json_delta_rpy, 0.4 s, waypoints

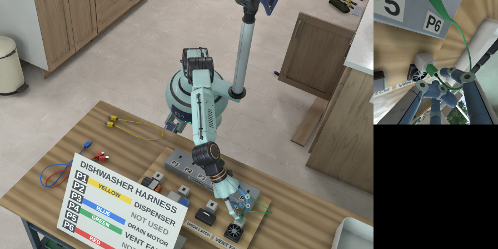R 578 483 95, 15 70 -70, 17 68 71, 28, tips 0 28 102, 16 9 146, -17 9 146. Base. Camera 1393 563 1333, -64 -25 -72, -45 89 9

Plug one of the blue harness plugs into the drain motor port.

{"arm": {"position": {"x": -0.2, "y": -2.0, "z": 1.9}, "rotation": {"roll": 0.0, "pitch": 0.1, "yaw": 0.2}, "grip": 0.18, "thumb": {"thumb_x": 0.0, "thumb_y": 0.0, "thumb_z": -1.4}, "index": {"index_x": -1.1, "index_y": -0.2, "index_z": 0.2}, "middle": {"middle_x": 1.3, "middle_y": -0.7, "middle_z": 0.2}}, "base": {"forward": 0.0, "left": 0.1, "turn_left": 0.0}}
